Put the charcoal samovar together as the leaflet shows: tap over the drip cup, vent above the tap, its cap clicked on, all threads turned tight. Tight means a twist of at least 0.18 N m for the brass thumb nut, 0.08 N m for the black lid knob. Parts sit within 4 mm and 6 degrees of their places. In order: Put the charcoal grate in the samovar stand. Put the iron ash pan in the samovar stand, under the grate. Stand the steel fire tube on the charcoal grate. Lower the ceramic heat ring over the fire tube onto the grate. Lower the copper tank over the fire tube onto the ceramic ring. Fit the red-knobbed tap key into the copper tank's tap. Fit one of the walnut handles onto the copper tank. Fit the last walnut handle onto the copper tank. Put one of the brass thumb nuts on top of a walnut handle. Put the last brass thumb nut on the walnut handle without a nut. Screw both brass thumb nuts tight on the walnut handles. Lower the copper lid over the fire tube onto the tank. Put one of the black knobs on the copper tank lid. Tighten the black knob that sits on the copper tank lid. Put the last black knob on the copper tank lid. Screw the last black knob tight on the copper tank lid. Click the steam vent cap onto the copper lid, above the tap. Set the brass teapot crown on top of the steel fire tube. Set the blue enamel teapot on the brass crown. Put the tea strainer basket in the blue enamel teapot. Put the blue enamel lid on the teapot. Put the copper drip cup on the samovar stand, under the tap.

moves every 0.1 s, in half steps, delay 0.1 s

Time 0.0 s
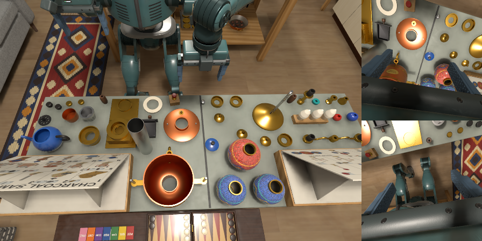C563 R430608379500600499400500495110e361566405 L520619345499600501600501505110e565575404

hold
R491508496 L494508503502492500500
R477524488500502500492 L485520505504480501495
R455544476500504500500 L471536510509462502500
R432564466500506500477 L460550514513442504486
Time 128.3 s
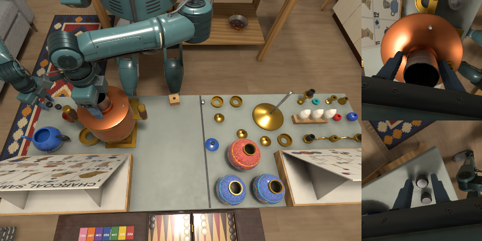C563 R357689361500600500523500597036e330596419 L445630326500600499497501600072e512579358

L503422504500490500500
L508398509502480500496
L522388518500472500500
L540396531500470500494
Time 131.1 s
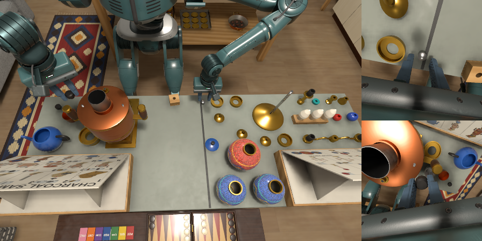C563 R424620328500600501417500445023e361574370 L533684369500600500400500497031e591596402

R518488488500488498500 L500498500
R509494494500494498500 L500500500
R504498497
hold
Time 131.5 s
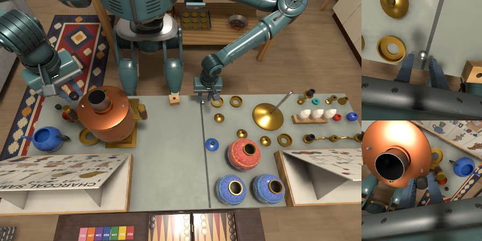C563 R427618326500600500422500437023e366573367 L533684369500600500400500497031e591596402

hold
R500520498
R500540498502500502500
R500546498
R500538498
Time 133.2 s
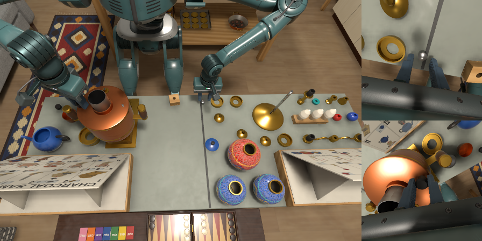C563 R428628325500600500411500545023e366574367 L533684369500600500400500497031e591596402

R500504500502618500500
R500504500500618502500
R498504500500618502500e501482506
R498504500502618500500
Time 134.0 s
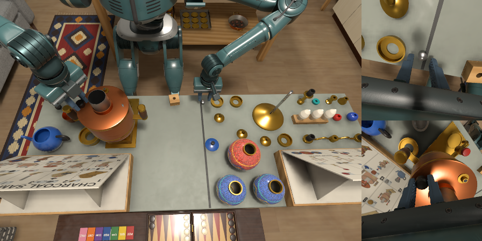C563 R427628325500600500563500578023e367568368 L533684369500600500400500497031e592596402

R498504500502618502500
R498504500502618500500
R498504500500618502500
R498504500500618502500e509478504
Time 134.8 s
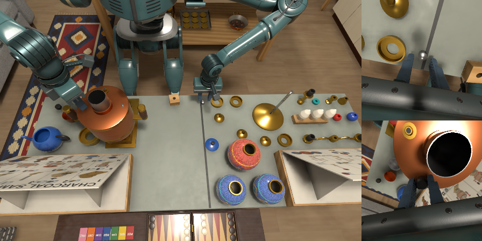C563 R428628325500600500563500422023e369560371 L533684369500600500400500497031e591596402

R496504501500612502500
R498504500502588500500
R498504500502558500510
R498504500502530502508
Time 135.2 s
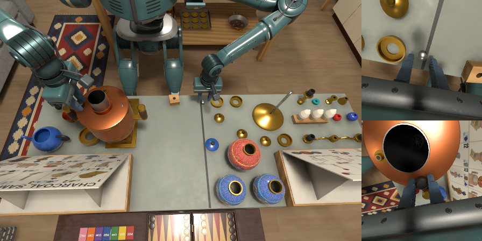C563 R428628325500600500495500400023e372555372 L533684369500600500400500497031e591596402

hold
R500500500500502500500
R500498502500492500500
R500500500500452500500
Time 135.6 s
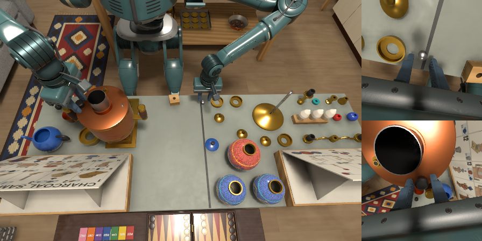C563 R427628325500600500487500401033e372555372 L533684369500600500400500497031e591596402

R500500500500408498500
R500500500500388498500
R500500500500386500500e491518496
R500500500500386500500
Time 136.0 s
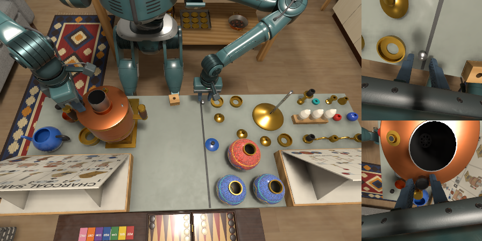C563 R427628325500600500552500415031e370559371 L533684369500600500400500497031e592596402

R502500500500386498500
R500502500500386498500e493516495
R500500500500386500500
R500498500498386500500
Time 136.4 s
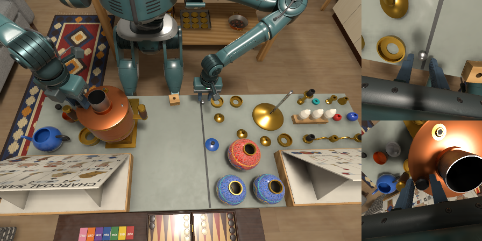C563 R427628325500600500599500485031e368563370 L533684369500600500400500497031e592596402

R500500500500386498500
R500502500500386498500e493514497
R500502500500386500500
R502500500500384500500
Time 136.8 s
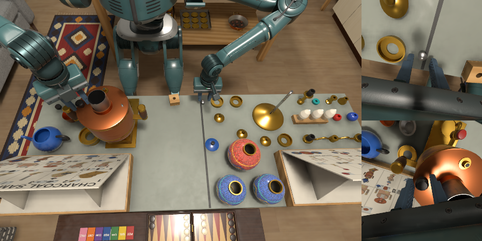C563 R427628325500600500575500566031e367566369 L533684369500600500400500497031e592596402

R500500500500386498500
R500500500500386498500e496512499
R500500500500386500500
R500498500500386500500
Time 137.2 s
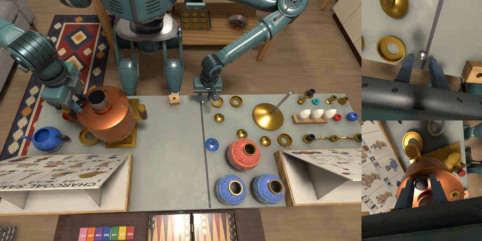C563 R427628325500600500498500600031e366570368 L533684369500600500400500497031e591596402

R500500500500386498500
R500502500500386498500e496510499
R500500500500386500500
R500500500500386500500
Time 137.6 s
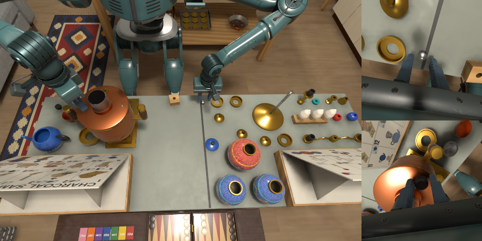C563 R427628325500600500422500563031e365573367 L533684369500600500400500497031e592596402

R500502500500386500500e498510498
R500500500500386498500
R502500500500390498500
R500500500500414500500
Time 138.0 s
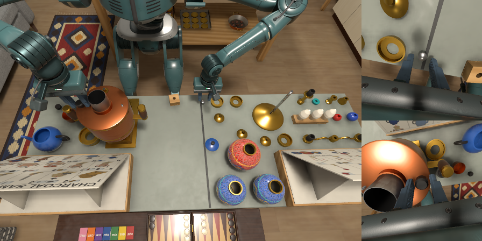C563 R427628325500600500402500481031e365575367 L533684369500600500400500497031e591596402

R500500500500444500488
R500500500498472500500
R500500500
hold
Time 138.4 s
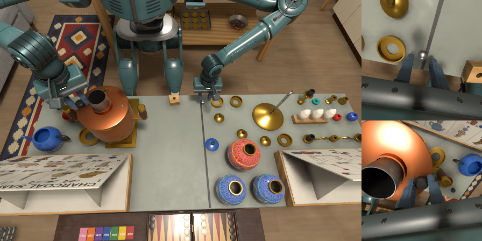C563 R427628325500600500415500447024e365577366 L533684369500600500400500497031e591596402

hold
R500500500500500500495
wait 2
R500500500500548500500e502488502
R500500500500598500500
R500500500500612500500
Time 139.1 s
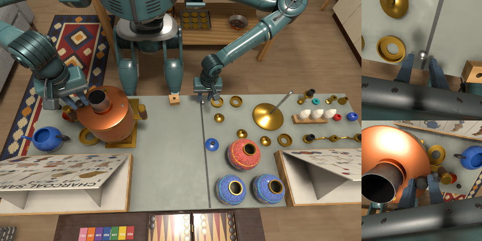C563 R427628325500600500405500470024e365576367 L533684369500600500400500497031e591596402

R500500500502614500500
R500500500502614502500e503484504
R500500500500614502500
R500500500500614502500
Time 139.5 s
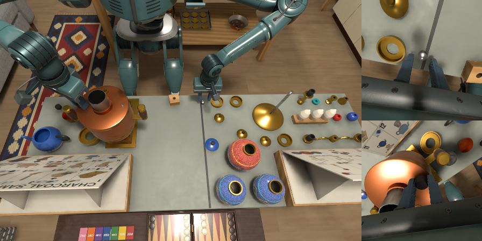C563 R427628325500600500416500554024e366574367 L533684369500600500400500497031e591596402

R498500500500614500500
R498500500500616500500e503484504
R500500500502614502500
R500500500500614502500
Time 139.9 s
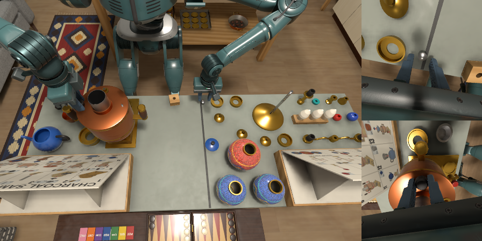C563 R427628325500600500487500599024e366571368 L533684369500600500400500497031e592596402

R500500500500614500500
R500500500500614500500e503482506
R498500500500614500500
R498502500500614502500
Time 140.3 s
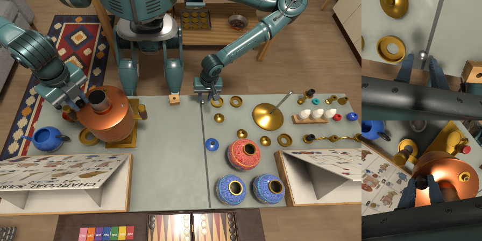C563 R427628325500600500567500574024e367568369 L533684369500600500400500497031e591596402

R500502500500614502500
R500502500500616500500e507480505
R500500500500614500500
R500502500502614502500
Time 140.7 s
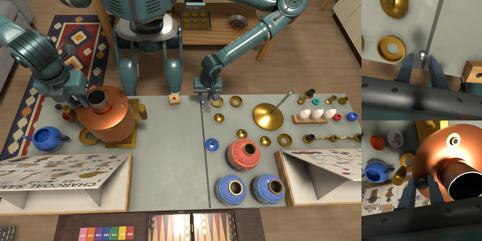C563 R427628325500600500600500495024e368564370 L533684369500600500400500497031e591596402

R500502500502614502500
R500502500500614502500e511478506
R500502500500614502500
R500502500500614502500
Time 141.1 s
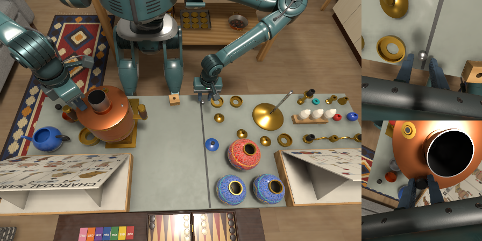C563 R427628325500600500561500421024e369560371 L533684369500600500400500497031e591596402

R500502498500610500500
R500502498500586500500
R500502498500556502510
R500502498500528500507
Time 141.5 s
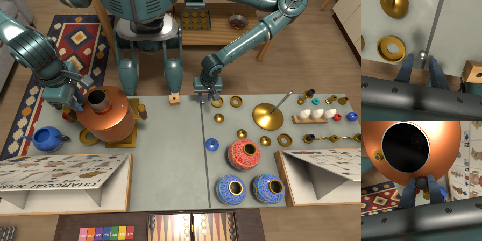C563 R427628325500600500494500400024e371556372 L533684369500600500400500497031e592596402

R500500500
hold
R500498500500492500500
R500500500500450500500e499504496
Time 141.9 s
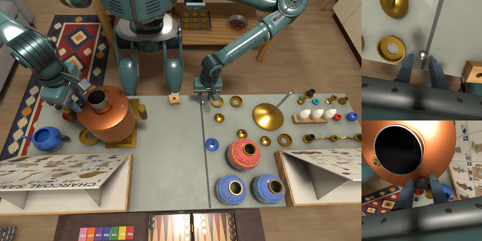C563 R427629325500600500487500401031e371556372 L533684369500600500400500497031e592597402

R500500500500406500500
R500500500500386500500
R500500500500382500500
R500500500500382500500
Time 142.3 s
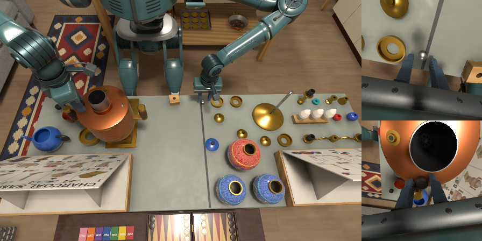C563 R427629325500600500554500416031e370559371 L533684369500600500400500497031e591596402

R500500500500384500500e493518495
R500500500500384500500
R502500500500382498500
R500500500500382498500e495514497
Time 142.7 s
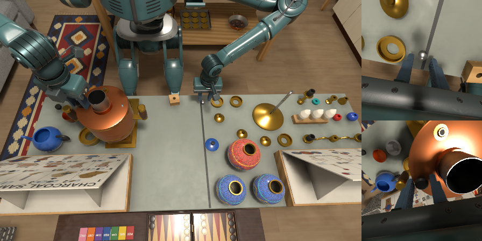C563 R427628325500600500599500489031e368563370 L533684369500600500400500497031e591596402

R500500500500384500500
R500500500500384500500
R500502500500382498500
R500500500500382498500e495512497
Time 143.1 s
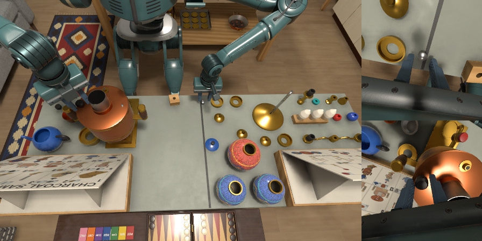C563 R427629325500600500571500571031e367567369 L533684369500600500400500497031e592596402

R500500500500382500500
R502500500500384500500
R500502500500384500500
R500500500500382498500e498510498
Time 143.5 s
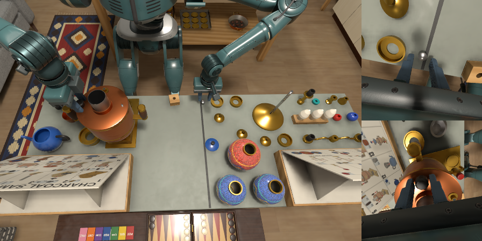C563 R427629325500600500489500599031e366571368 L533684369500600500400500497031e591596402

R500500500500382498500
R500500500500382500500
R500500500500382500500
R500500500500384498500e498510498
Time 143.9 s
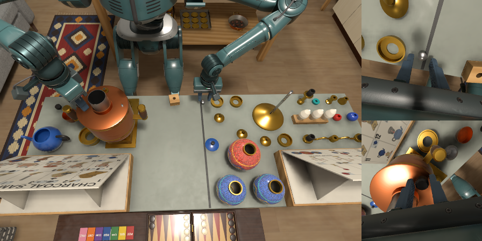C563 R427629325500600500415500553031e366574367 L533684369500600500400500497031e591596402

R500500500500386500500
R500500500500396500500
R500500500500416500489
R500500500500452500500e500500500
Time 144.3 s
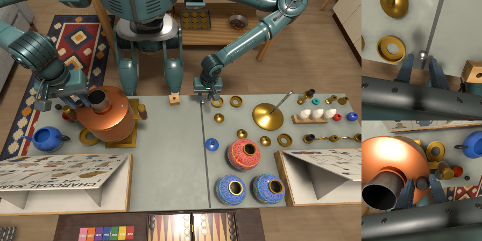C563 R427629325500600500403500474031e365576366 L533684369500600500400500497031e591596402

R500500500500484500500
hold
hold
R500500500500500500494
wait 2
R500500500500550500500
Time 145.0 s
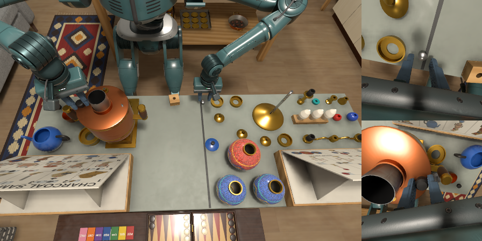C563 R427629325500600500408500461024e365576366 L533684369500600500400500497031e591596402

R500500500500600500500
R500500500500616500500e501486504
R500500500500618500500
R500500500500618502500
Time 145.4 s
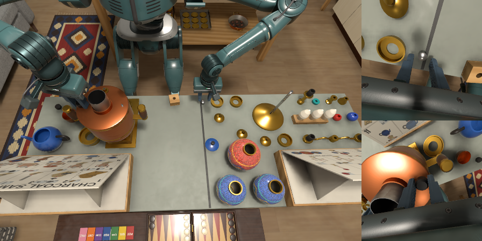C563 R427629325500600500405500530024e365575367 L533684369500600500400500497031e591596402

R500500500500616502500
R500500500500616500500e503484504
R500500500500618500500
R500500500500618502500
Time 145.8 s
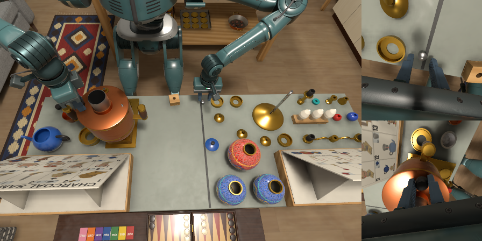C563 R427629325500600500464500593024e366572368 L533684369500600500400500497031e592596402

R500500500500618502500
R500500500502616500500e505482503
R500500500502616500500
R500500500500618502500
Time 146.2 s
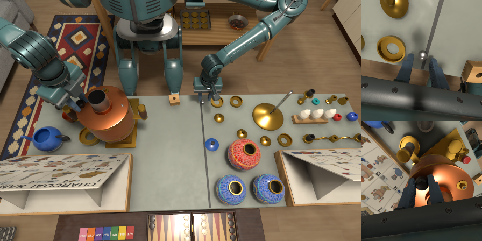C563 R427629325500600500550500587024e366569368 L533684369500600500400500497031e592596402

R500500500500618502500
R500500500500618500500e505480505
R500500500500618500500
R500500500500618502500
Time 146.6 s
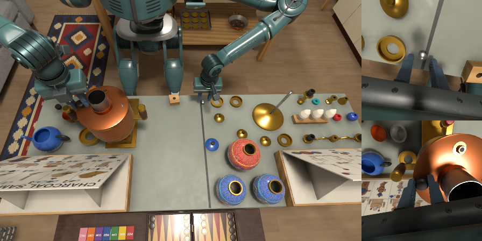C563 R427629325500600500599500514024e367565369 L533684369500600500400500497031e591596402

R500500500500618502500
R498500500500616500500e509478506
R498500500502618500500
R498500500502618502500
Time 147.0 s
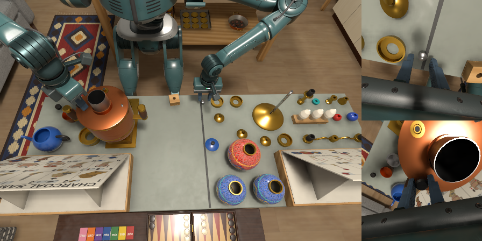C563 R427629325500600500573500432024e369561370 L533684369500600500400500497031e591596402

R500500500500614502500
R498500500500604502500
R498500500500584502510
R498500500500550500507
